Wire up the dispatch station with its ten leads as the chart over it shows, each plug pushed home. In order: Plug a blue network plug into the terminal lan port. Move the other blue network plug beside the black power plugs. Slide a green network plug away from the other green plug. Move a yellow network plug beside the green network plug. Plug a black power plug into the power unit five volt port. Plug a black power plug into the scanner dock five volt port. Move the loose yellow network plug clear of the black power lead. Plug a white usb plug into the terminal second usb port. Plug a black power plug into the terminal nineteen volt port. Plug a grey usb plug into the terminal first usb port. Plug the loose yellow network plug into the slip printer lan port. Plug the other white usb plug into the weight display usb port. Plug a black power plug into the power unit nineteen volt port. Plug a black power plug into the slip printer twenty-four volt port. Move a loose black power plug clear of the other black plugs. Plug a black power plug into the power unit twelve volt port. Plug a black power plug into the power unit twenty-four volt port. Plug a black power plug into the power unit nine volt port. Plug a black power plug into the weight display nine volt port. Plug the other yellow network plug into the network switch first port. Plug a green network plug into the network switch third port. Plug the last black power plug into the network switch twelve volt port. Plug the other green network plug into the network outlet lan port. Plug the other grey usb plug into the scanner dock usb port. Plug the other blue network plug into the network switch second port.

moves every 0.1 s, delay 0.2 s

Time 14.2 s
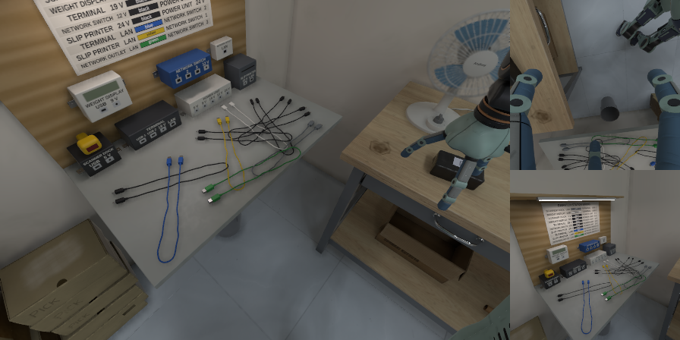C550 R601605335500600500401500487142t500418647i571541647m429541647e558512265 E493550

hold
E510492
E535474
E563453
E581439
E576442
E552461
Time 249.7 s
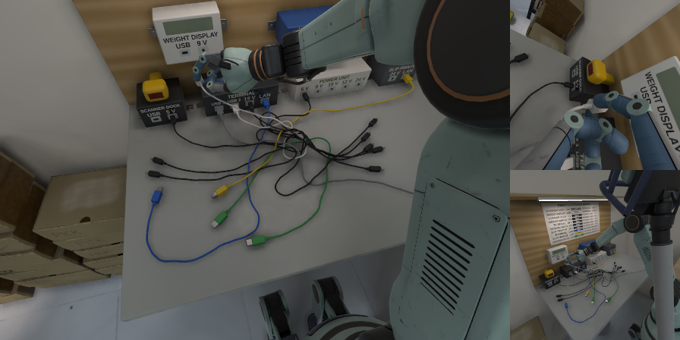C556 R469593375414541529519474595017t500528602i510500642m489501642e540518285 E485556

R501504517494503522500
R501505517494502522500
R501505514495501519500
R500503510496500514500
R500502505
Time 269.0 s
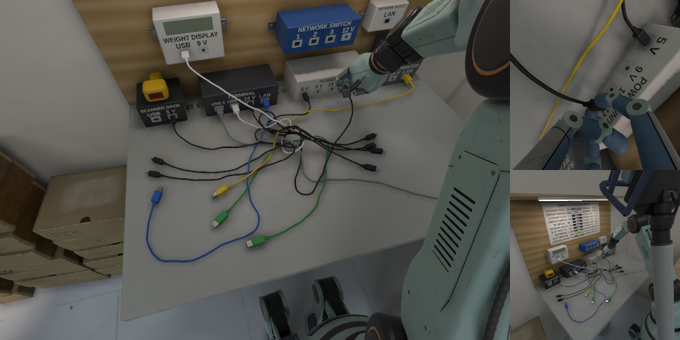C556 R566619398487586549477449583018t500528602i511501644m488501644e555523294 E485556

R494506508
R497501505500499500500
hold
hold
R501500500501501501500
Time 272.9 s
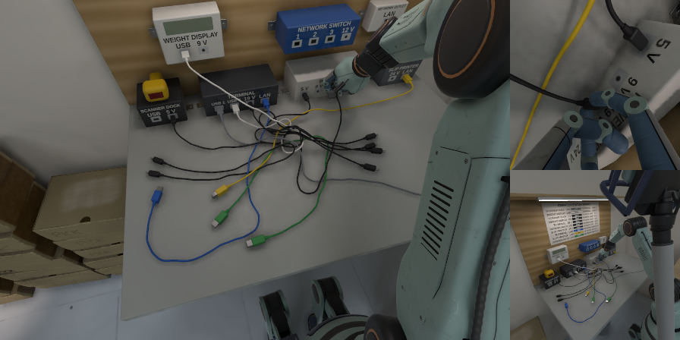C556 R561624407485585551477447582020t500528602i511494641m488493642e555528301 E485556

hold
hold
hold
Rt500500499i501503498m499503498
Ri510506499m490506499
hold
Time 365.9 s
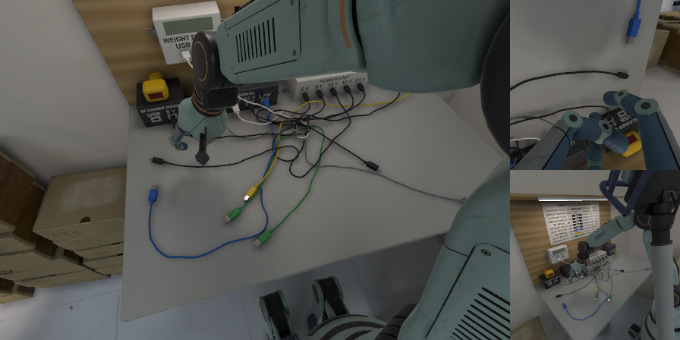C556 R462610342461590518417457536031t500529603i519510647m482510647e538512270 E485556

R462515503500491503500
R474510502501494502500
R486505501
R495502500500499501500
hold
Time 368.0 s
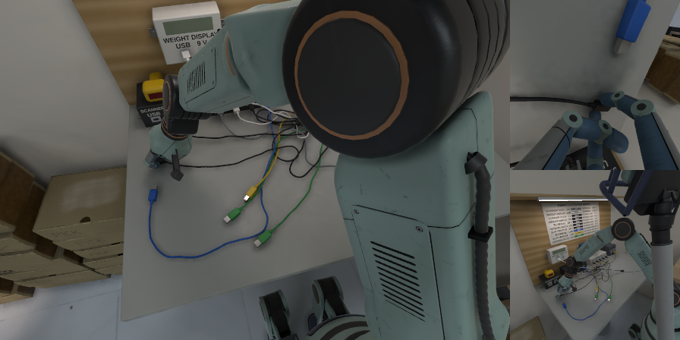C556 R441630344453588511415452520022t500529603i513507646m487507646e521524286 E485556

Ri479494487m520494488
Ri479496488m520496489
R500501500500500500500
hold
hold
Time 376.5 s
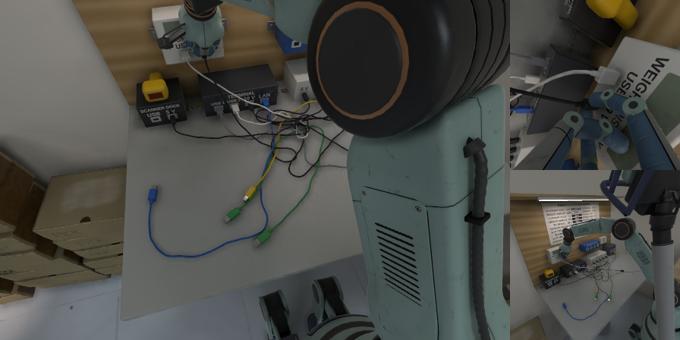C556 R468587396484585551481447582021t500529603i510494641m487493642e525526292 E485556

R500501504498500510500t500497496
R501501504496500517500t500498497
R501501504496500516500t500500502
R499501504499500503500t500501501
R497501504503500490500
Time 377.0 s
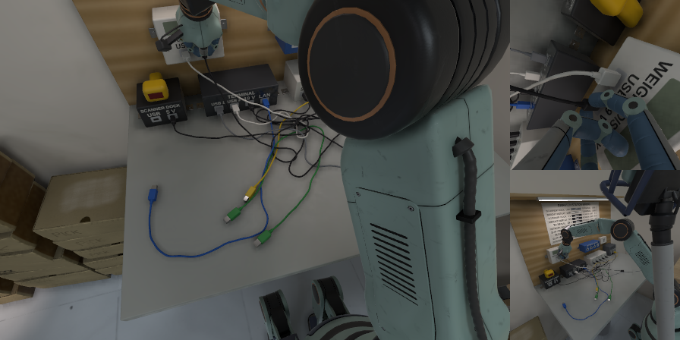C556 R467587396483585551481447583019t500526599i510494641m487494643e525526292 E485556

R496501503505500484500
R496501503504500485500
R498501504501500497500
R500501504498501509500
R501501504498501509500
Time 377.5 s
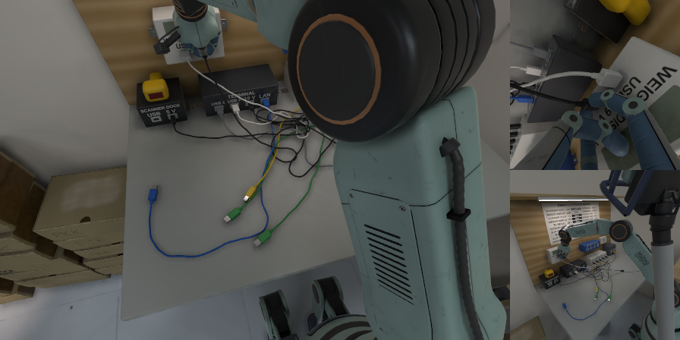C556 R467587396494585553474447581020t500527600i510494641m487494643e521528293 E485556

R500501504500500504500
hold
hold
hold
R498501504
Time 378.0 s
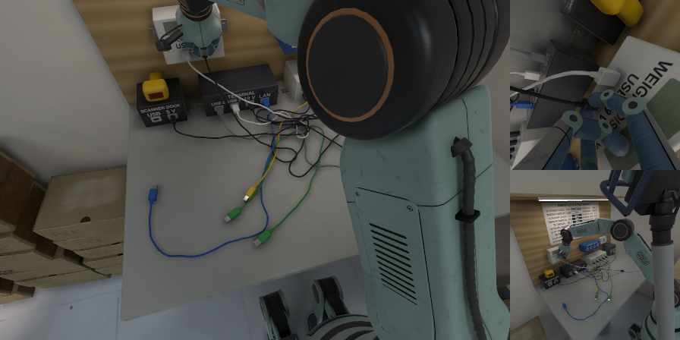C556 R467587397487585552479447582020t500527600i510494641m487494643e524527292 E485556

R498501505
R498501506
hold
R498501506
R499501505
R500501500
R501501496
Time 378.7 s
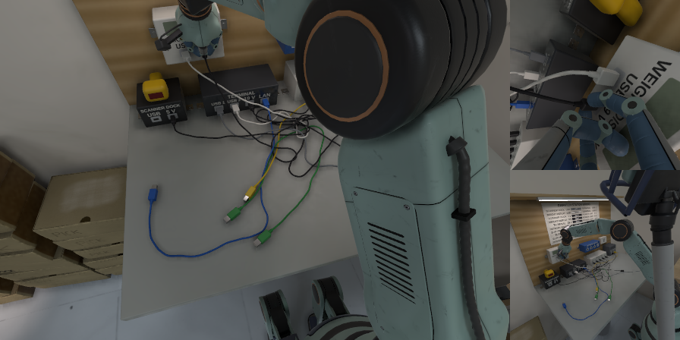C556 R467587397487585552480447582021t500527600i509492641m487492642e523527293 E485556

R501501496
hold
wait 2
Rt500501502i510506499m490506499
hold
Rt500501502m490506498
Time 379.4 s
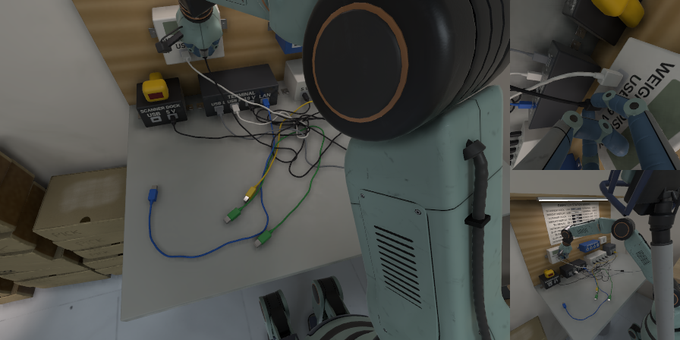C556 R468587395487584552480446582018t500527600i510497643m487497644e525525291 E485556

Rt500500501i513508501m489508499
Ri507508504m495508503
Ri502508504m500507504
Ri497508505m504505504
Ri494510504m508507504
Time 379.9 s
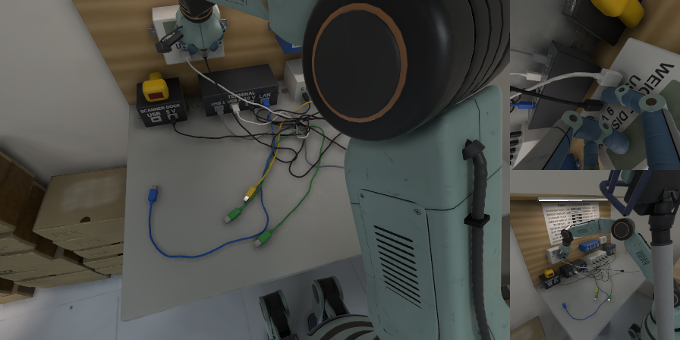C556 R468587395487584552480446582037t500528602i524506643m474507643e525525291 E485556

Ri492513503m510508503
Ri493515502m509510502
Ri495516500m506511500
R499501504500500500500i499517499m501511498
R500499504i503516497m494511497
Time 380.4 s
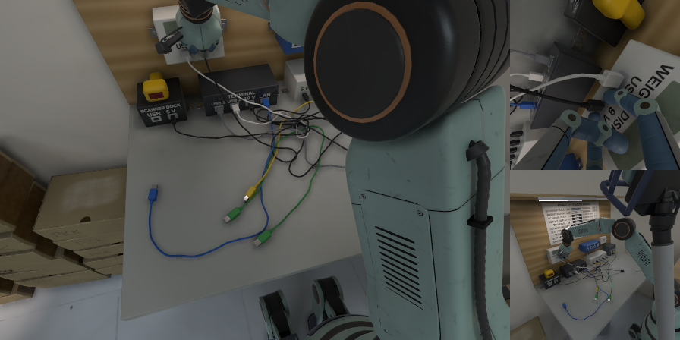C556 R468587394487585552479447582031t500528602i519510648m482510648e525525291 E485556

R501493499
R500485491
R492483482499500500500i506494503m495494503
R483486477497499499500i507483503
R478493485497499499500i502487502m501492501
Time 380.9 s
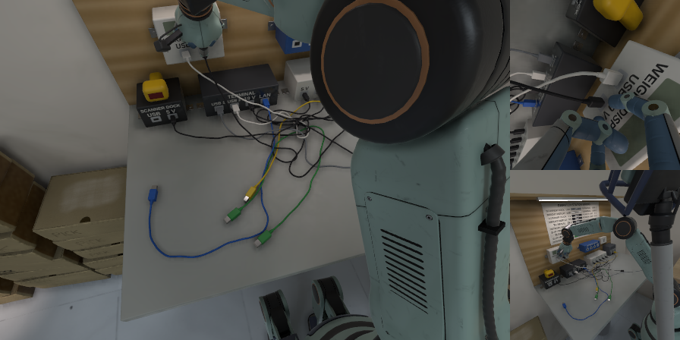C556 R468584392487584552479446582041t500528602i519521644m479520645e526523288 E485556

R479503496i498498500m503499500
R486511504499500500500i496504499
R494515506
R499509504
R500504501
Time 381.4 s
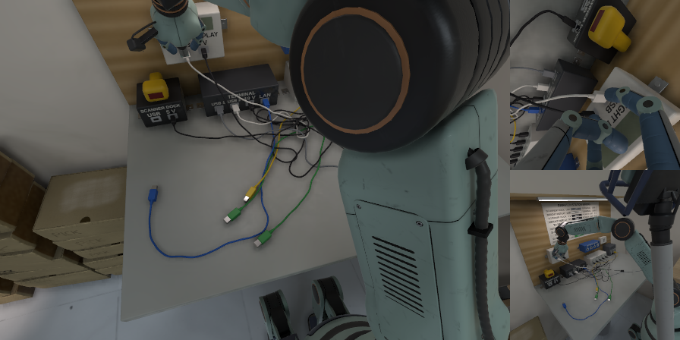C556 R459583386487586548478450584036t500528602i523510647m478512647e522525288 E485556

Ri500501500
hold
hold
R501502499504500501500
R503505497509500502500
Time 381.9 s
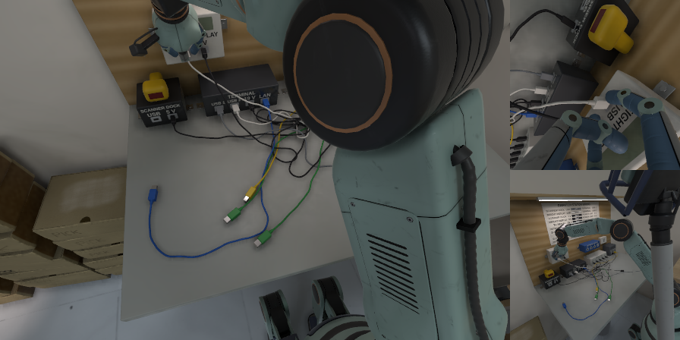C556 R458585387487586548478450584036t500528602i521512646m478512647e521526289 E485556

R504507495512500503500
R504507495513500503500
R503507496512500503500
R502505496509500503500
R501503498505500501500
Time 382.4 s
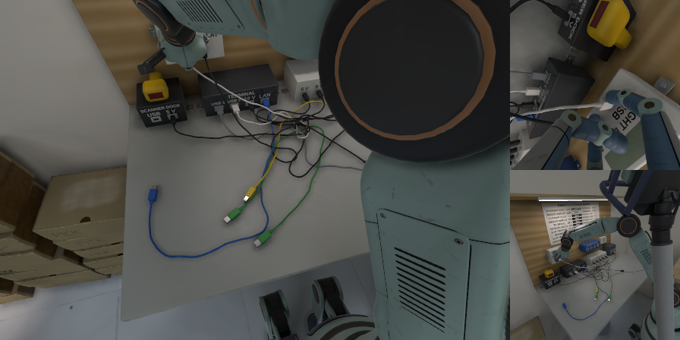C556 R460588386483576563480434573036t500528602i521512646m478512647e526521283 E485556

R501501499502500500500
hold
hold
Ri491495500m508496500
Ri490494500m510495500
hold
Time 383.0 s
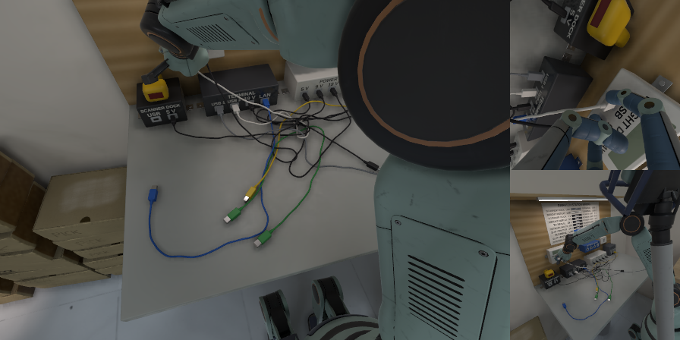C556 R460589385482571568481430568036t500528602i521512646m478512647e527519280 E485556

Ri496498500
Ri495498499
Ri492497498
Ri490497497
Ri489496496
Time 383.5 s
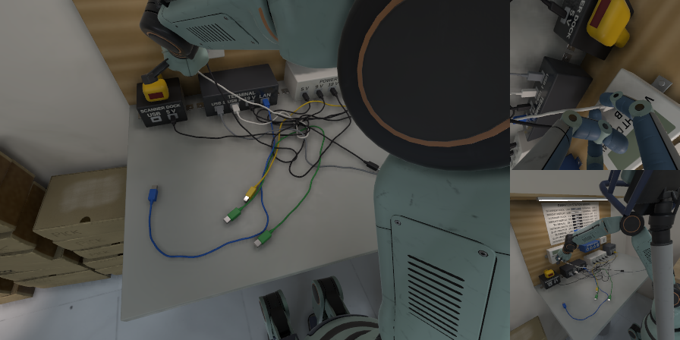C556 R460589385482571568481430568023t500528602i514508647m488507647e527519280 E485556

Ri490497495
Ri490498494
Ri491499494m501500499
Ri493500494m502499498
Ri502502500
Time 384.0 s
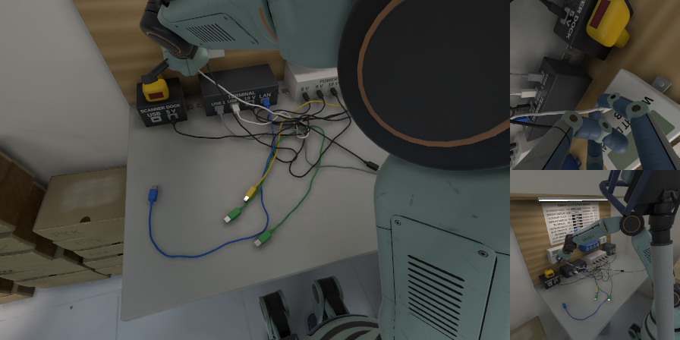C556 R460589385482571568481430568020t500528602i510505647m487507647e528519280 E485556

R500499501i507503503m502499499
R499499502i511504506m502499500
R497499503i511504506
R497500504i509505506m500500501
R497500505t500500499i507509506
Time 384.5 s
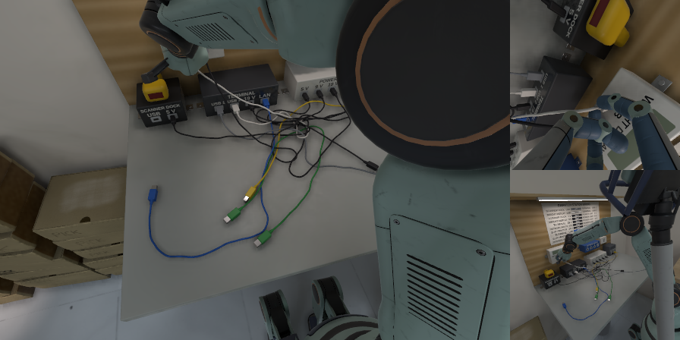C556 R460589385482571568482430569019t500528602i511505645m489506646e527519281 E485556

R497499506i502513504m499501500
R497499507i498519503
R497499508t500500501i498521502
R498500509i500522501
R498500510i503523501m501502501
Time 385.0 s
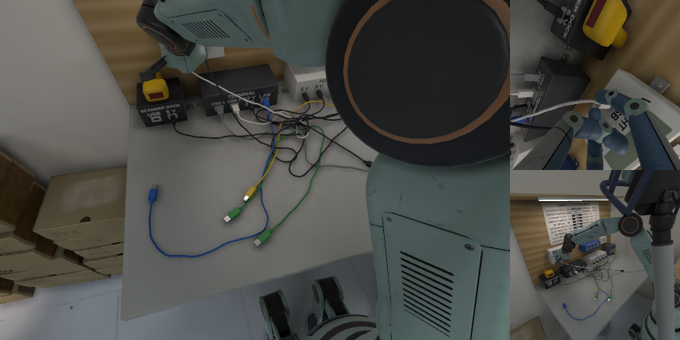C556 R459588387482571568481430569021t500528601i514500647m488506646e526520282 E485556

Ri505524502m503503501
R499501508i509526505m505503500
Ri509526507m507502498
Rt500500499i505524507m508501497
hold
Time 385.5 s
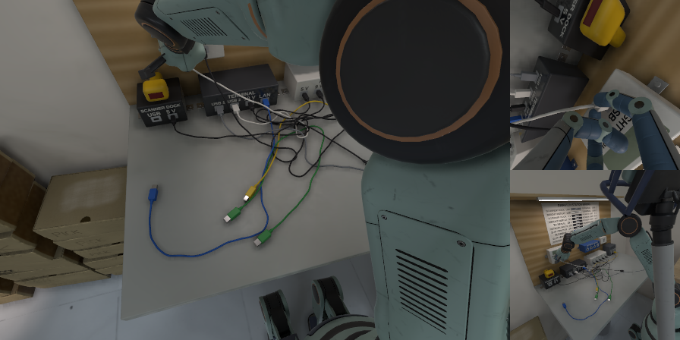C556 R458588388482571568481430569022t500528603i513500642m487508648e525520283 E485556

R499501504
R500502497
R501502495
R500500498
Rt500500501i496500502m497494499
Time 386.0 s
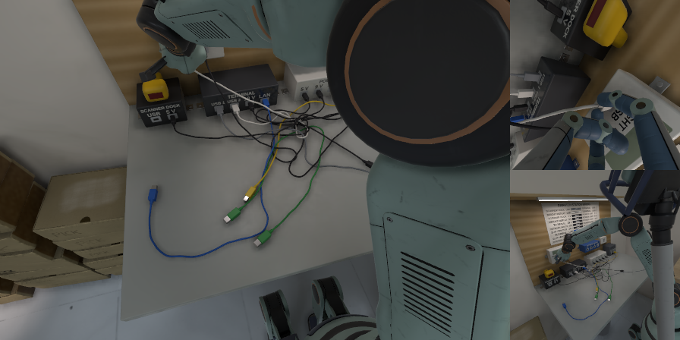C556 R459589386482571568481430569023t500528601i514506645m489511647e526520282 E485556

Ri492496501m495491499
Ri489495500m493490499
Ri502502501m490502500
R500501501i509507499m492510501
Ri509508499m495511501
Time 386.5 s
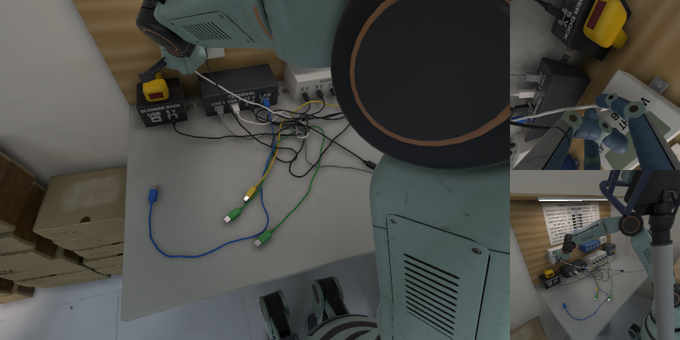C556 R459588385482571568481430569019t500528603i509503647m485500646e527519281 E485556

Ri508509499
Ri508509498
Ri509510499
Ri512510502m500501500
Ri504501503
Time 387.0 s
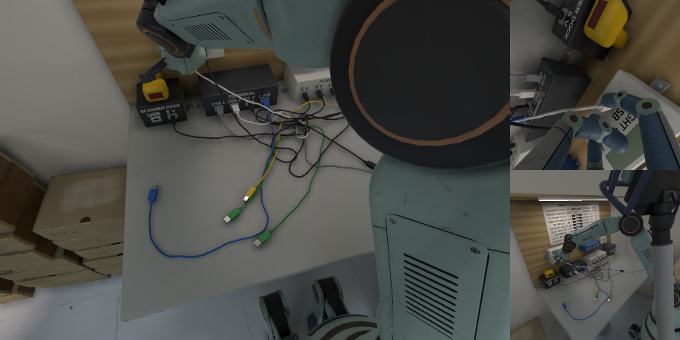C556 R459588386482571568481430569033t500528602i518512643m478512647e527519281 E485556

Ri499497503
hold
hold
Ri498498500
Ri499499500
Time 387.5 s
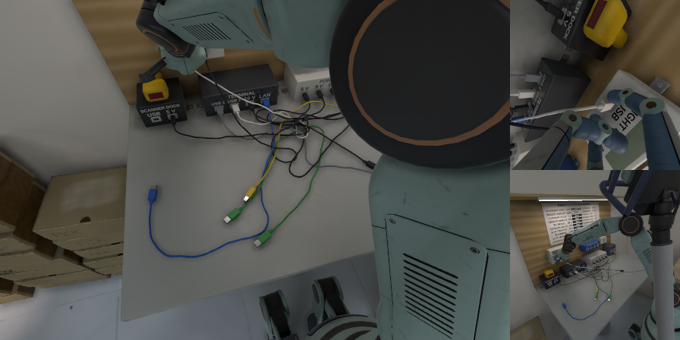C556 R459589386482571568481430569037t500528602i522513647m479512647e527519281 E485556

R500499499
R503493492
R505486484499498499500
R509489477496491493500
R513498474493484488500
R515506474492479486500
R515510474491476485500
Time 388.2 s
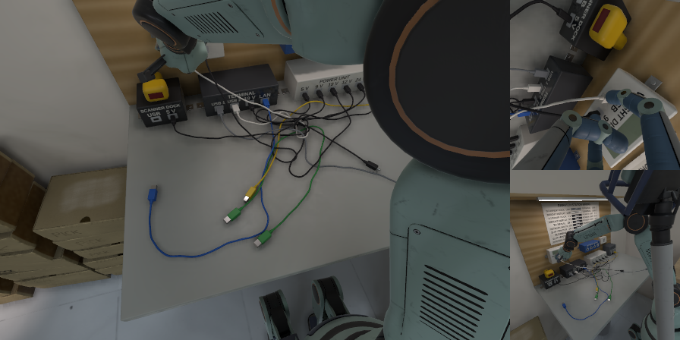C556 R461584379481573565474432569036t500528602i521512647m479512647e530516277 E485556

R515512475491476485500
R515512475490474486500
R515512476490474488500
R516512476491473490500
R515512476491473492500
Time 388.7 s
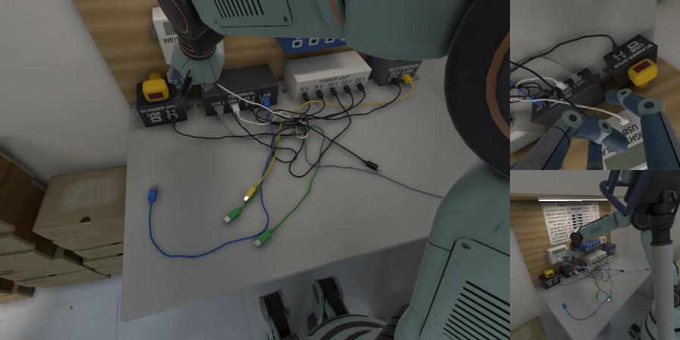C556 R469589366479585547435451559036t500528603i521512647m479512647e536513272 E485556

R515512477491473493500
R516513476492472494500
R516513477492472495500
R516513478492471497500
R516515479492471499500
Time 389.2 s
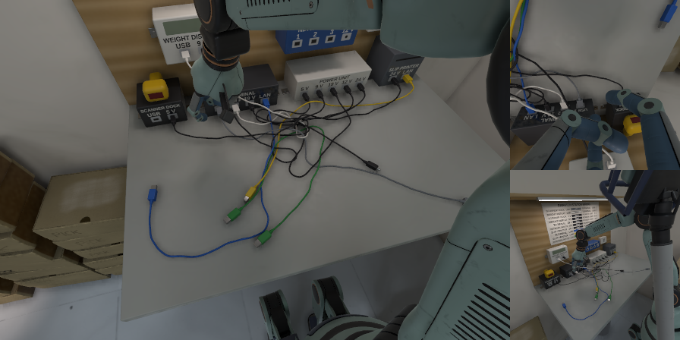C556 R478596351476595520406472519036t500528602i521512647m479512647e540512270 E485556

R516516479492471500500
R517516480492471501500
R517517482492471503500
R517518482493471505500
R518518482493472506500
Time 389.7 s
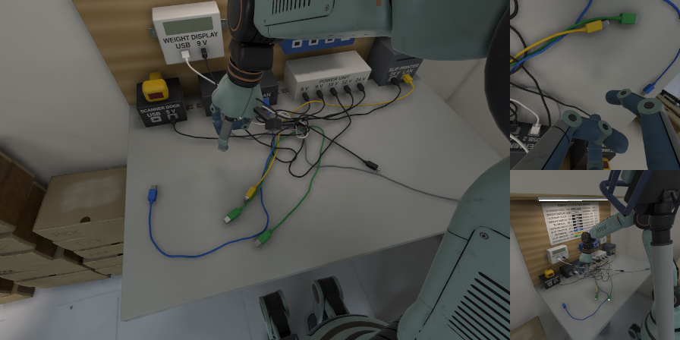C556 R487604339475597493408474472036t500528602i521512647m479512647e540512272 E485556

R518518482493472507500
R517518483493474509500
R516517484493476509500
R513513488495481508500
R508510492497487505500
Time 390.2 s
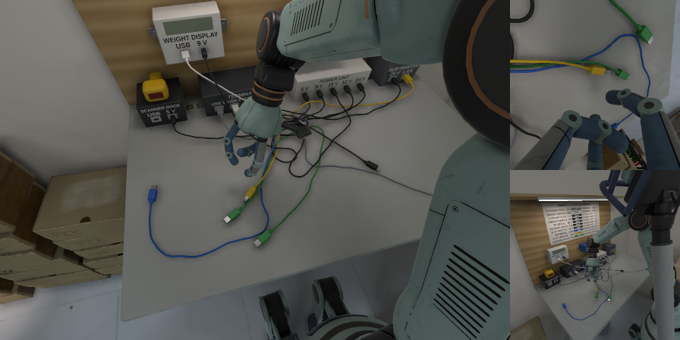C556 R496614328474591467437458435036t500528602i521512647m479512647e540515278 E485556

R504505496498493503500
hold
R500500500
hold
R500501500
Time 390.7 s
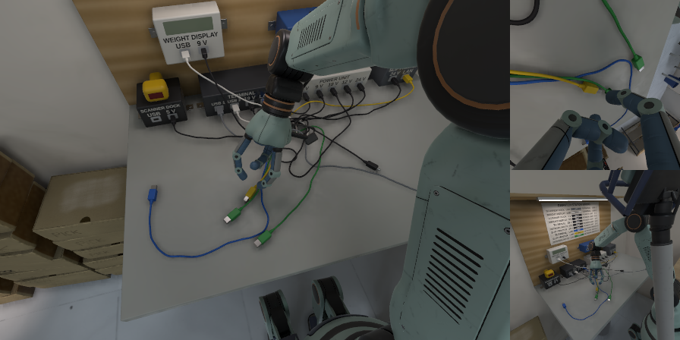C556 R500618324474586456456449426036t500528602i521512647m479512647e539517282 E485556

R499507500501501499500
R499514499503501498500
R498518499503501498500
R499519499503501498500
R500518500
R500515500
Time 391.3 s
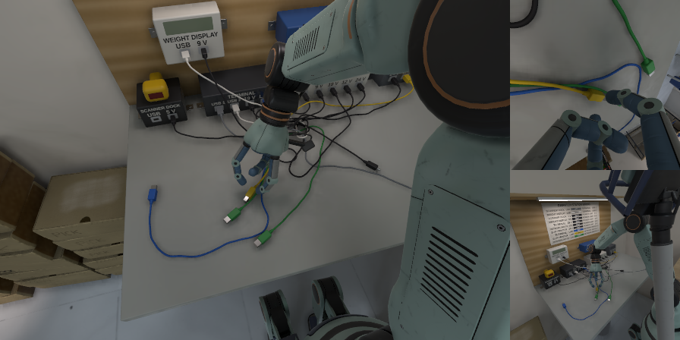C556 R500625324475588459454452425036t500528602i521512647m479512647e539517283 E485556

R500509500
R500503500
hold
hold
Ri494496500m506496500
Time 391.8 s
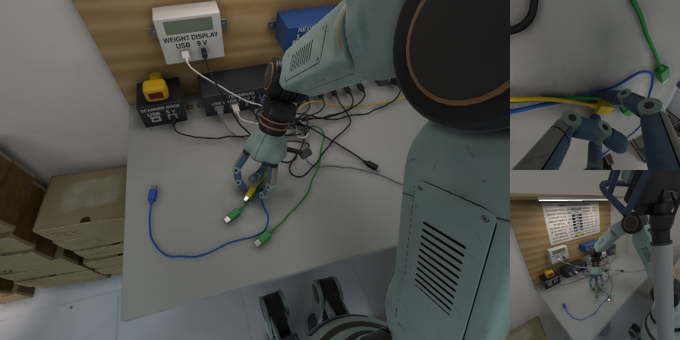C556 R500630324476589460453454425036t500528602i521512647m479512647e538519286 E485556

Ri484491495m516491495
Ri484491495m516491495
Ri484491493m516491493
Ri483492492m518492492
Ri483493491m518494491
hold
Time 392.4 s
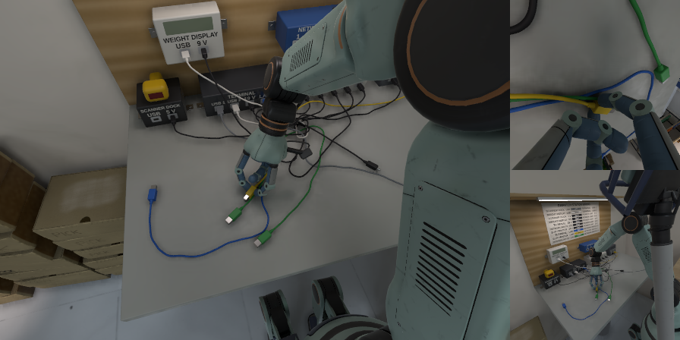C556 R500630324476589460453454425021t500528602i513505645m487505645e538519285 E485556

Ri483496491
Rt500500499m517497491
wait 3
R500490500
R499480501498502499500
R497481503491507495500
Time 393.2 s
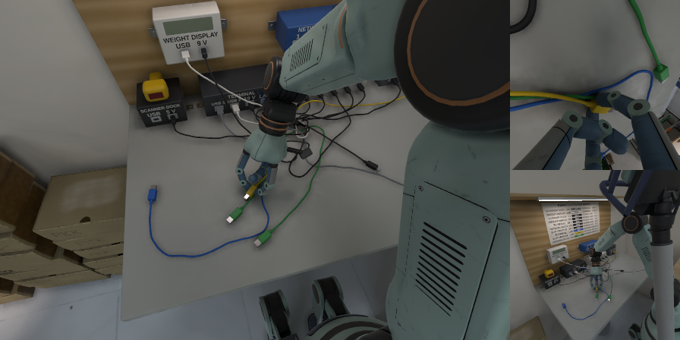C556 R500629324476589460453453425020t500528601i512503645m488503645e538519285 E485556

R495489506484512491500
R492495508480514488500
R492498507479514487500
R492499507479514485500
R492499507480514484500
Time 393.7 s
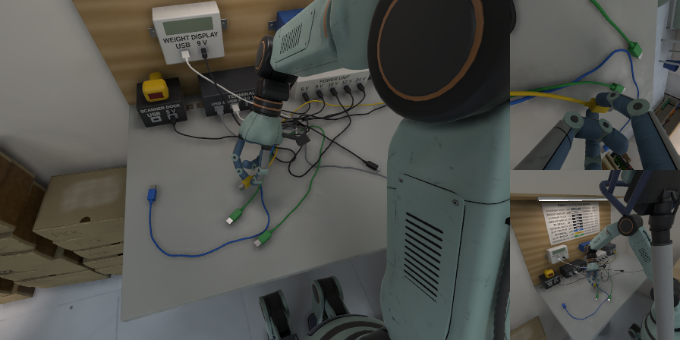C556 R497622326480581444434447447019t500528602i512502645m488502645e536522290 E485556

R492499507480513483500
R493499506480512483500
R493499506482510484500
R493500505484509485500
R495506503488506489500
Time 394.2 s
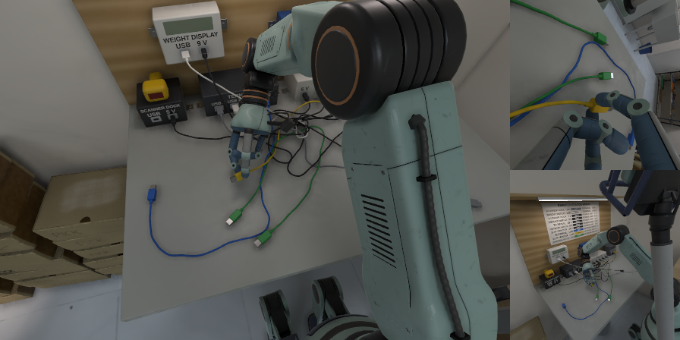C556 R493620329485561422410459484019t500528601i512502645m488502645e529536306 E485556

R497513502492503493500
R499516501496502497500
R500515500
R500509500
hold
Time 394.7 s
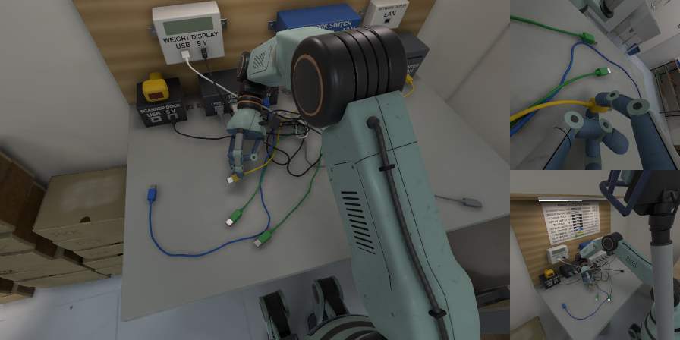C556 R492625330487550414404471498019t500528602i512502645m488502645e526548314 E485556

hold
R500500500
Rt500500501i502503499m498503499
Ri510506499m490506499
Ri510506498m490506498
Ri510506498m490505498
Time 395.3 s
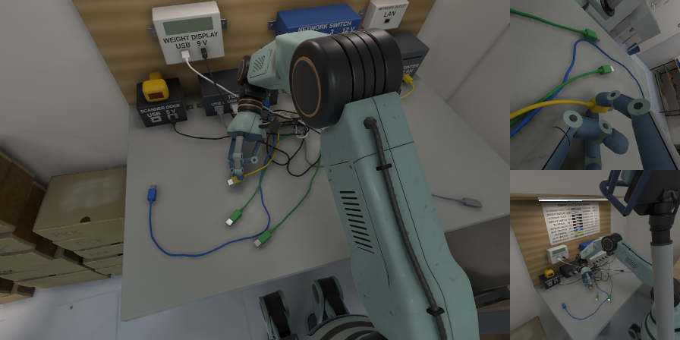C556 R492627330487550415404471498022t500528602i514503644m486504645e526549315 E485556

Rt500500499i505503501m488507501
Ri501501503m486507505
Ri498500502m489504505
Rm493499504
Rt500500501i498499500m496494504
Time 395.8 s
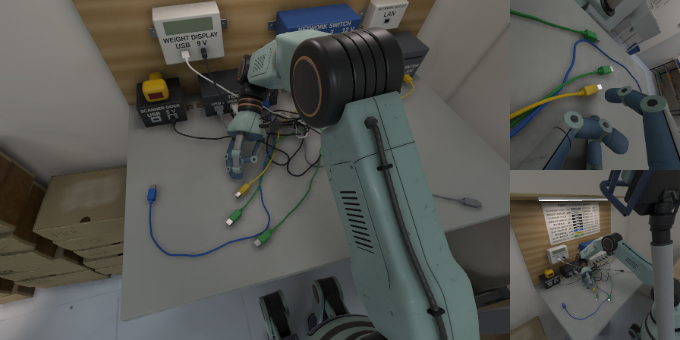C556 R492626330487550415404471498037t500528602i524509645m478512644e526549315 E485556

Rm498490503
Rm500487501
Rm501487498
Rm499491496
R501501501m494499496
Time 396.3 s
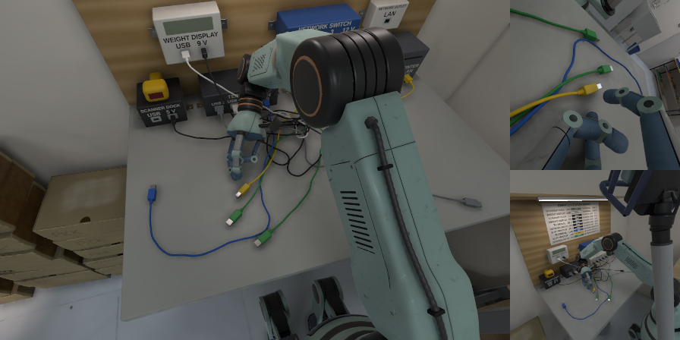C556 R491626330487551415404470498032t500528602i521508645m480505647e526548315 E485556

R502496508500500500500m491507498
R503491515502500501500m493511498
R503490510509500505500m495513501
R503491501518501509500i499502501m502506503
R503491493524501512500m504501504
